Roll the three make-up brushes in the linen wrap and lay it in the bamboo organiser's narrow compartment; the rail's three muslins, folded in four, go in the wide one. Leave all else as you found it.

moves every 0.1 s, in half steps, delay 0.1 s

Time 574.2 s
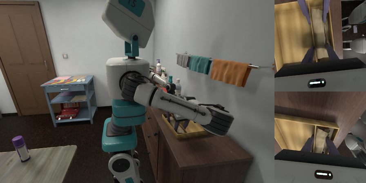C520 R573645434497595531402503481051e568564340 L568645460504595469402498480049e526566543

hold
hold
hold
hold
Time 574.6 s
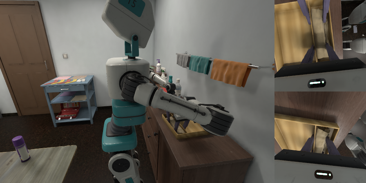C520 R573645434497595531402503481051e568564340 L568645460504595469402498480049e526566543

hold
hold
hold
hold
hold
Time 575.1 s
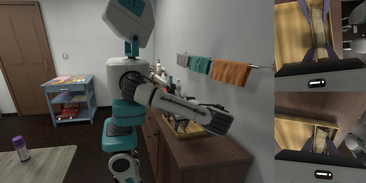C520 R573645434497595531402503481051e568564340 L568645460504595469402498480049e526566543

hold
hold
hold
hold
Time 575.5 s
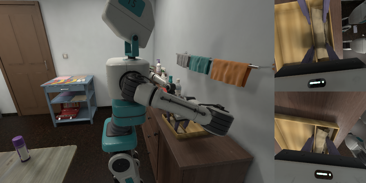C520 R573645434497595531402503481051e568564340 L568645460504595469402498480049e526566543

hold
hold
hold
hold
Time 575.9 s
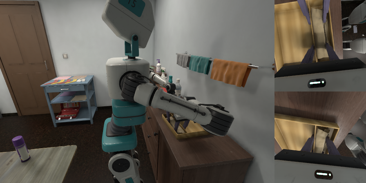C520 R573645434497595531402503481051e568564340 L568645460504595469402498480049e526566543

hold
hold
hold
hold
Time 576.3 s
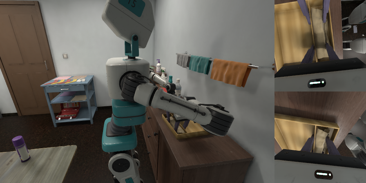C520 R573645433497595531402503481051e568564340 L568645460504595469402498480049e526566543

hold
hold
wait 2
R500500500500500500506 L498500500500500500506
L496500500
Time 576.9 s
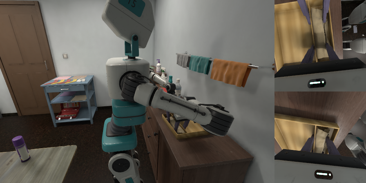C520 R573645433497595531402503481051e568564340 L568645460504595469402498480049e525566543

hold
R500498500500498498507 L500498502
R500494500 L500492502
R500488500500500500500 L500484504e502484504
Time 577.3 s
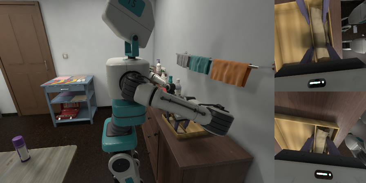C520 R573645433497595531402503480058e568564339 L567645461504595469402498480055e525565544

R500478502 L499478506
R498472504 L499472506
R497470508e508478505 L499470508
R497468508 L499468508
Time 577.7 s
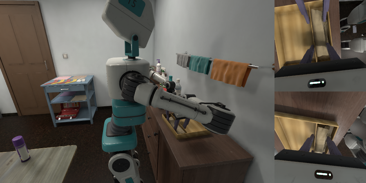C520 R573640434497595531402503481058e569561340 L567639462504595469402498480055e525562546

R497472508 L497474506
R500482504 L500480504
R502490502
L500498500
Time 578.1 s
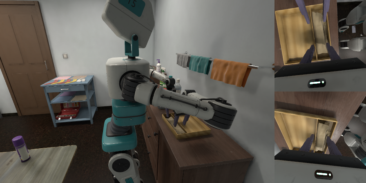C520 R573634435497595531402503481058e570558340 L567634463504595469402498480055e524560547

hold
hold
R502494484500502498500 L503500492504500500500
R506488466500502496500 L508502485508500501503
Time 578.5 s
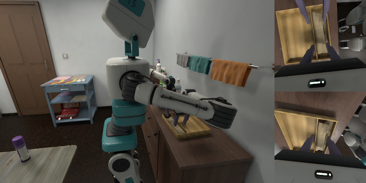C520 R573634434498595531402504481058e570558339 L567634462504595470402498480055e525560546

R509480453501504494500 L508502479510500501500
R510474447501504494497 L507502475510500501500
R510470445501504494500 L507504473510500501500
R510470447501504494500 L507506473512500501500
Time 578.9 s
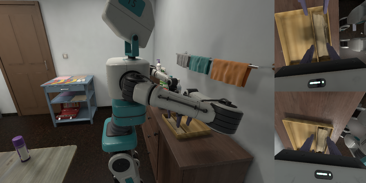C520 R575628423503595532402509484058e565554327 L569635457503597477402498480058e533560539

R510468449501504494500 L505506470512500501500
R510464449499504492500 L505506472510500501500
R510460451499504492500 L505506472508500501500
R509458455499504492497 L507506473508500501500
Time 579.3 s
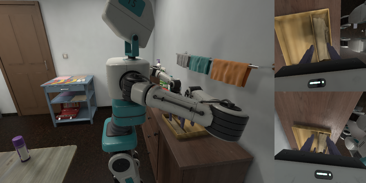C520 R577620411510594532402515487055e558550316 L570636451502599485402499480058e541561530

R509456457499504492500 L507508473508500501500
R507454458501504492500 L505512474508500501500
R506450460501504492500 L504520480508500499500
R508452465499504492500 L504524484506500499500
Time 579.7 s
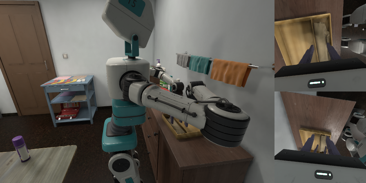C520 R579609402518593532403522491052e549545307 L571639445501600492402499480058e546562521

R505462474499504494500 L501520492
R504474484 L500516498
L500516500500500500500
R502498498 L500518500
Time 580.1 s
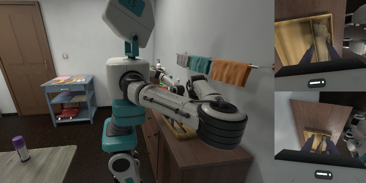C520 R580603398521593531403524492052e546543304 L571643444501600493402500479058e546564519

L500516500
L500510500
L502506500
L506502501
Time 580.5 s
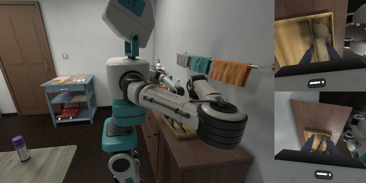C520 R580603398521593531403524492052e546543304 L572646444501600493402500480058e546565519

L506500501
L506500501
hold
L500498500
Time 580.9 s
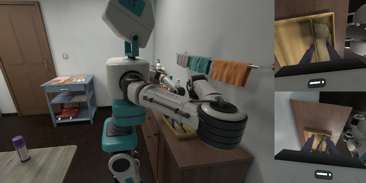C520 R580603398521593531403524492052e546543304 L572646444501600493402499480058e546565518

hold
hold
hold
L498492502
L493484505
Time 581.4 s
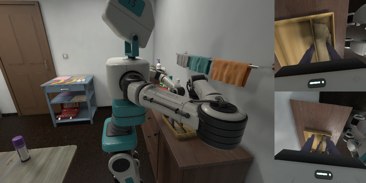C520 R580603398521593531403524492052e546543304 L572646444501600493402500480058e546565519

R500500500500500498500 L493480511
L494480519
L493486527
L492494531
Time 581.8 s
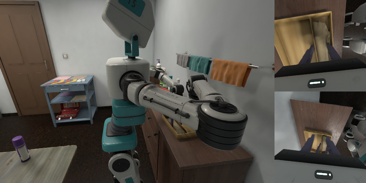C520 R580603398521592531403525492052e546543304 L571641448502600493402500479058e544562523

L492502531
L493508527
L496516520
L499522510
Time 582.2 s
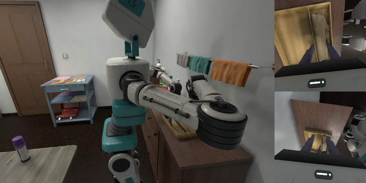C520 R580603398521592531403525492052e546543304 L569642454501600493402500479058e541563528

L500520504
L500514502
L502508500
L504504500
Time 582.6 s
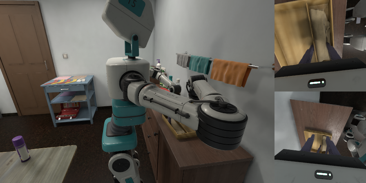C520 R580603398521593531403525492052e546543304 L569646455501600493402500479058e541564528

L506502501
L508500501
L504498500
R500500500 L500496500
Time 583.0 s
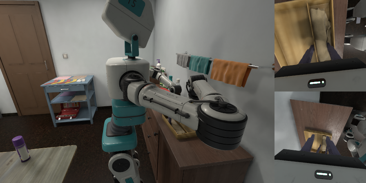C520 R580603398522592531403525492052e546543304 L570646455501600493402499480058e541564528

L496490500
L494484499
L494474501496500500500
L497464508492500499500
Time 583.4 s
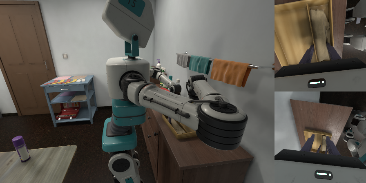C520 R580603398521593531403525492052e546543304 L569643455501600492402500480058e540563530

L499456512490500499500
L500454514488500499500
L502458514488500499500
L501468512490500501500
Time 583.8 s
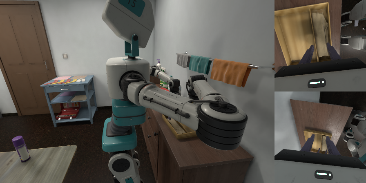C520 R580603398521592531403525492052e546543304 L569633458503599484402499479058e535559537

L499484508
hold
L500500500500500500500
hold
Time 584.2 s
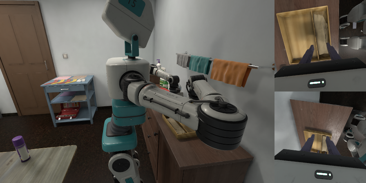C520 R580603398521593531403525492052e546543304 L569630459503598481402498480058e534558539

R502498500 L502498498500500498500
R516490500498502498500e506488505 L517482496503500494500e508484497
R532478500498502496500 L533464494503502488496e515474492
R544470501498504496500 L547448491504502484500
R552462500499504494500 L554438488504502480494
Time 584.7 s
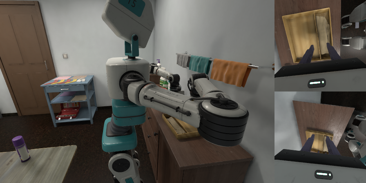C520 R585600398524592530404527493052e548541306 L574625458509598482402505480058e536553537

R552456500497504492500 L554432486504502478500
R549452497497506492497 L550430487504502478500
R543448497497506490500 L544428485504502480500
R539444494497504490500 L540426482504500482500
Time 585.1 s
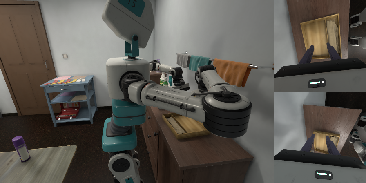C520 R596590397530591527405532497052e551537309 L586609455524596485404521482052e540546533

R533442494497502490500 L536424480504500484497
R529440493497502492500 L532424479504498486496
R527438493497502492500e505470511 L530424479501498488500
R525438493497502490497 L529422477501498490500
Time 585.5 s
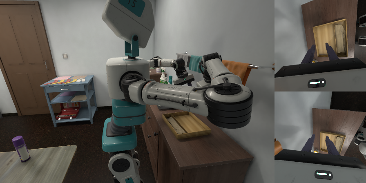C520 R603577396537590525408539497049e552532311 L593592451535593488407532482048e544538528

R521438494497502492500 L527422479501498490500
R519436494497502492500 L527422479501498488500
R518434498497502490500 L524420485501498488500
R516434500497502490500 L522418486501498488497
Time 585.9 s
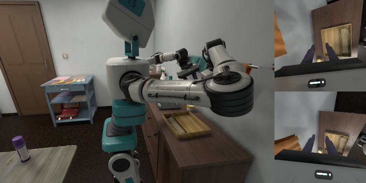C520 R608562395543587522411545498046e553526313 L599575446542590489410540481048e547529522

R512434499499502490500 L519418492501498488500
R510434501501502488500 L516418498502498486496
R508432501501502488500 L514416502502498486500
R506432501501502488497e497470510 L512414501502498486500e487452489
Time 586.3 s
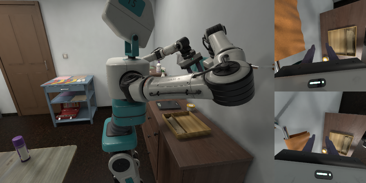C520 R610547395551583521415552499046e554521316 L603556445551586491415549480044e546520518

R508432501501502488500e495470509 L510416501501498488500
R510434501501502488496e497472512 L510416501502498486500
R518436502501502488500 L514416502502496484500
R528440503502504486500 L520418502502496484500
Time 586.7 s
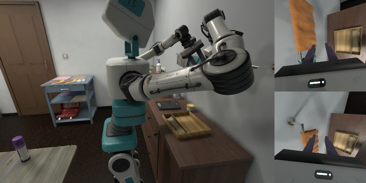C520 R612532395558578521420560501042e553515318 L606537445560580493421557480044e543510515

R542450505501502488500 L540430506502498486497
R552462506501502492500 L557446508503498488497
R545478507501502494500 L554466506501498492497
R532488504 L538482504501500494497
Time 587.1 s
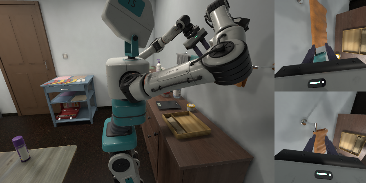C520 R622522396564574521424565503042e555512323 L615523446567574496427565479044e543505511

R514494502 L518492504500500496497
R502498500500500498500
hold
R500500498 L500500500
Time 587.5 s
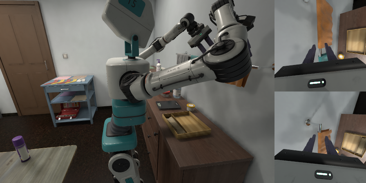C520 R624521396565573521425566503042e556512324 L619521447568573496428566479041e543505510

hold
hold
R506506505 L506506501
R513510510500500500496 L514512502500500500497
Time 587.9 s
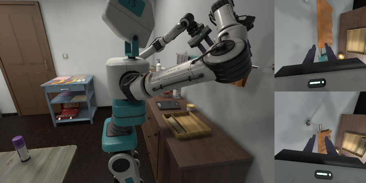C520 R625522397565573521425566503042e556512324 L619522447568573496428566479041e543506510

R519516512 L520516502
R521520512500500500493 L522520502
R519522510 L522522500
R519520508500500500492 L520522500500500500495
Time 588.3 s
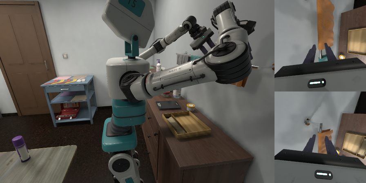C520 R629526399565573521425566503035e558514326 L624526447568573496428566479038e545508510

R515516506 L514516500
R510512503 L510510499
R504506500 L504506498
hold
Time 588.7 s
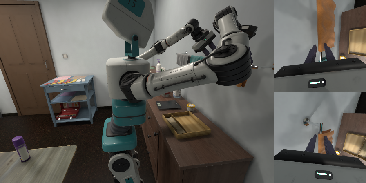C520 R632528400565573521425566503034e559515326 L626529447568573496428566479034e546510509

hold
R500500500500500500466 L500498500500500500466
hold
hold
hold
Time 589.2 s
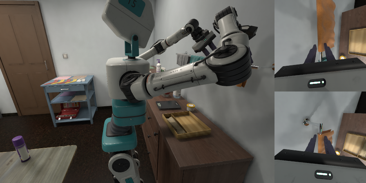C520 R632528400565573521425566502020e559515326 L626528447568573496428566479034e546510509

hold
R498500500502502500500
hold
hold
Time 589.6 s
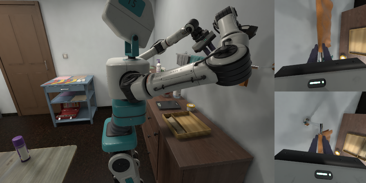C520 R632528400565573521425567502020e559515326 L626528447568573496428566480020e546509509

hold
hold
hold
hold
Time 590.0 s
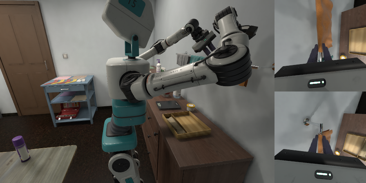C520 R632528400565573521425567501020e559515326 L626528447568573496427566481020e546509509

hold
hold
hold
hold
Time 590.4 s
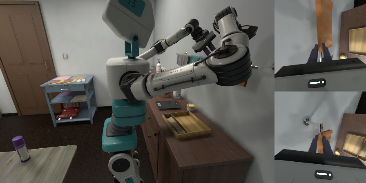C520 R632528400565573521425567501020e559515326 L626528447568573496427566481020e546509509

hold
hold
hold
hold
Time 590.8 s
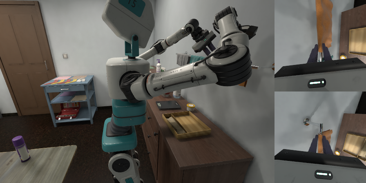C520 R632528400565573521425567501020e559515326 L626528447568573496427566481020e546509509

hold
hold
hold
hold
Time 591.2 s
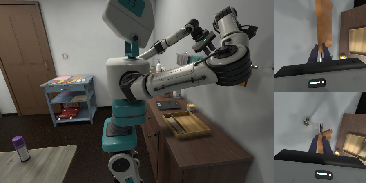C520 R632528400565573521425567501020e559515326 L626528447568573496427566481020e546509509

hold
L498498500
R496498500
R494496499 L496496502
R494494499 L494494501
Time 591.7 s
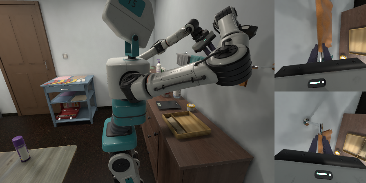C520 R632528400565573521425567501020e559515326 L626528447568573496427566481020e546509509

R492494497
R492492497 L492492501
R490492497 L490490501
R490492497 L490490501
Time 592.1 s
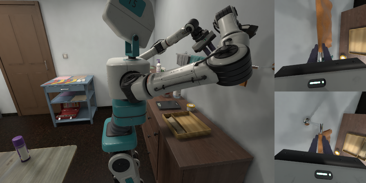C520 R631527400565573521425567501018e559514326 L626528447568573496427566481020e545509510

R494496497 L490490501
R504506500 L496498502
R506502501 L512504503
R502500500 L508504505
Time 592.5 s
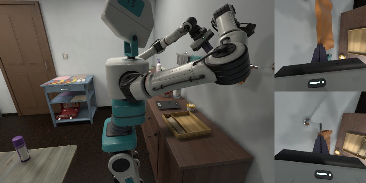C520 R629526399565573521425566503003e558514326 L623526447568573495427566479003e545508510

R500500498 L508502505
R500498498 L506500503
R498496500 L504500502
R498496500 L502500502
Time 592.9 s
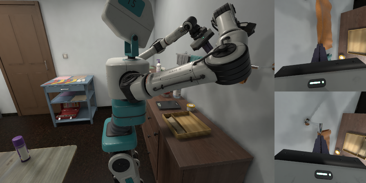C520 R629526399565573521425566503003e558514326 L623526447568573495428566479002e545508510

R498496500 L502498502
R498496500 L500498502
hold
hold
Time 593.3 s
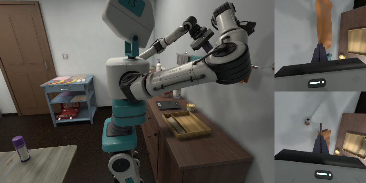C520 R629525399565573521425566503003e558514326 L623525447568573496428566479002e545508510

hold
hold
hold
hold
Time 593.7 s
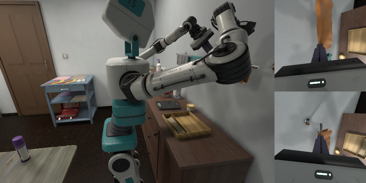C520 R629525399565573521425566503003e558514326 L623525447568573496428566479002e545508510

hold
hold
hold
hold
